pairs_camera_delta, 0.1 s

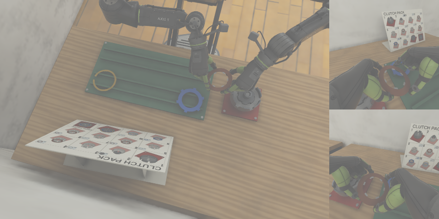R 184 -126 853, 52 42 75, -32 90 -28, 57, tips 15 -2 125, 15 96 127, 6 44 66, -10 42 59, -22 40 54. L 242 -105 846, -49 10 87, 33 -90 29, 45, tips 14 -5 125, 15 -87 126, 6 -44 68, -10 -41 60, -22 -40 55. Base. Camera 881, -3 -30 -95

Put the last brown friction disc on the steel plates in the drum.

R: position x=+45 y=+18 z=-7 rotation rx=-0.3 ry=+0.5 rz=+2.5 grip=-4 thumb thumb_x=+0 thumb_y=+2 thumb_z=+0 index index_x=+0 index_y=-2 index_z=+1 middle middle_x=+0 middle_y=+0 middle_z=+0 ring ring_x=+0 ring_y=-1 ring_z=+0 little little_x=+1 little_y=+0 little_z=+1 | L: position x=+44 y=+19 z=-7 rotation rx=+0.2 ry=+0.7 rz=+2.4 grip=+3 thumb thumb_x=+1 thumb_y=+3 thumb_z=+0 index index_x=+0 index_y=-4 index_z=+0 middle middle_x=+0 middle_y=+0 middle_z=+2 ring ring_x=+0 ring_y=+0 ring_z=+2 little little_x=+1 little_y=+1 little_z=+2 | base forward=+0 left=+0 turn_left=+0.0
